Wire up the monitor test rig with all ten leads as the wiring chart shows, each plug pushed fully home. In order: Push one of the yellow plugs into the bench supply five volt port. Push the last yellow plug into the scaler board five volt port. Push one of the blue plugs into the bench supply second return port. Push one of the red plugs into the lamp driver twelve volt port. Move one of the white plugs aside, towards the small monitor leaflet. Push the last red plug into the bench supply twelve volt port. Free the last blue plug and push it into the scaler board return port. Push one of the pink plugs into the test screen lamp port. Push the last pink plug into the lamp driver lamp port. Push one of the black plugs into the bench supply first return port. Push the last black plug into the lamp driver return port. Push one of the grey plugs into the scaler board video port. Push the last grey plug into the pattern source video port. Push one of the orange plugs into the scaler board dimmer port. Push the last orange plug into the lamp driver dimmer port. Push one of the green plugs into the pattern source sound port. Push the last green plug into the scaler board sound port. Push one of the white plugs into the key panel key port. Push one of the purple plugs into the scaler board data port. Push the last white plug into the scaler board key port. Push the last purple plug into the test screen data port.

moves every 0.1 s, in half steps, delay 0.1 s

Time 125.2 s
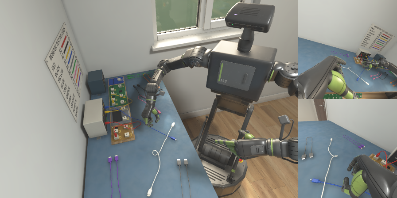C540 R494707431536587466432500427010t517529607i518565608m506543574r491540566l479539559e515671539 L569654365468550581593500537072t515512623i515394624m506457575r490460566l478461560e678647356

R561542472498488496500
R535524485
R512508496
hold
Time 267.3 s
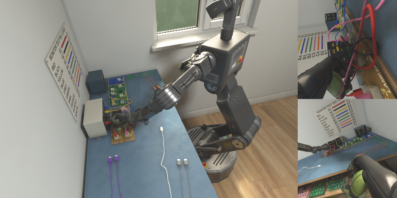C540 R554691546487550414401500515009t518530606i518564608m507543574r490540566l479539559e656694586 L428712435425550457552506415002t517466607i519444609m507455562r490457556l478458551e511628403

L499500502
L502502501
L502504501
L502504501
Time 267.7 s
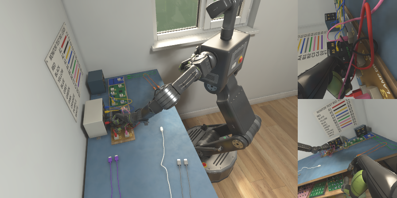C540 R554691546487550414401500515009t518530606i518564608m507543574r490540566l479539559e656694586 L428713435425550457552506415002t517466607i519444609m507455562r490457556l478458551e510628403

L502504501
L502504501t502490495i502510494
Lt502488494i502511493
L502504501t502487494i502513492
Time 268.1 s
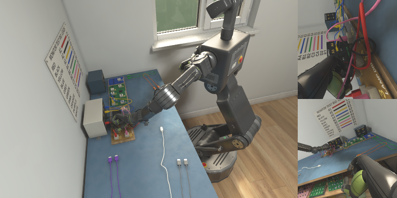C540 R554691546487550414401500515009t518530606i518564608m507543574r490540566l479539559e656694586 L428713435425550457552506415001t517466606i519444609m507455562r490457556l478458551e510629403

Lt503486493i503514491
L502502501t503484492i503515490
Lt504482490i504517488
L502504501t505476485i506522483m500500501
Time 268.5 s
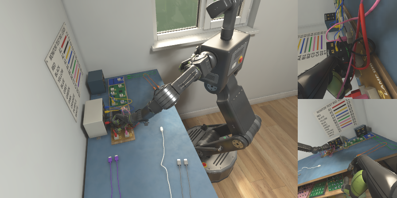C540 R554691546487550414401500515009t518530606i518564608m507543574r490540566l479539559e656694586 L428713435425550458552506415001t516466607i518443609m507455562r490457556l478458551e510629403

L502506501t505476484i506523482
L503508502501500498500
L504510501
L504512498
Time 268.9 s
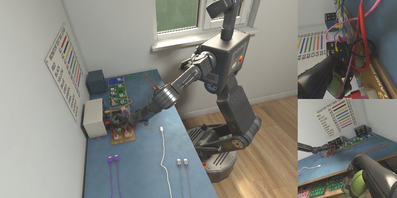C540 R554691546487550414401500515009t518530606i518564608m507543574r490540566l479539559e656694586 L428714436425551458552507415001t515465606i518443609m507455563r490457556l478458551e509629404

hold
L506510499
hold
hold
